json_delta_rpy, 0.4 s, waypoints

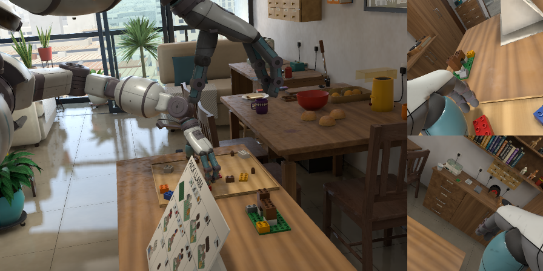R 601 -348 505, 0 0 -100, 100 0 0, 119, tips 21 -14 152, 30 130 154, 6 130 155. L 648 328 64, 0 -1 -100, -46 89 -1, 77, tips 21 -9 153, 34 -107 155, 9 -107 155. Base. Camera 391 -1149 684, 17 94 -30, 98 -21 -7

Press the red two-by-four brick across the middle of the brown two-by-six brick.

{"right": {"position": {"x": 0.0, "y": -0.3, "z": -0.1}, "thumb": {"thumb_x": -0.1, "thumb_y": 0.0, "thumb_z": 0.0}}, "left": {"position": {"x": -0.2, "y": 0.5, "z": -7.2}, "rotation": {"roll": 0.1, "pitch": 0.2, "yaw": 0.1}, "thumb": {"thumb_x": 0.1, "thumb_y": 0.1, "thumb_z": 0.0}, "index": {"index_x": 0.0, "index_y": -0.5, "index_z": 0.0}, "middle": {"middle_x": 0.0, "middle_y": -0.1, "middle_z": 0.0}}, "base": {"forward": 0.0, "left": -0.1, "turn_left": 0.0}}
